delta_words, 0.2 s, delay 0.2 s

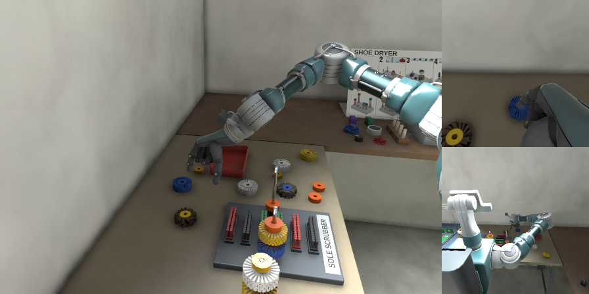R -46 446 723, -24 93 -29, -76 1 65, 57, tips 15 -2 124, 15 95 125, 6 44 74, -10 40 66, -22 39 60. Base. Camera 538, 0 45 89, 100 -1 0

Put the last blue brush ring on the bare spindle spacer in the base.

R left 46 down 23 away 65 tipaway 1 cw 13 open 1t500499500i500500500m500500500r500500500l500501500
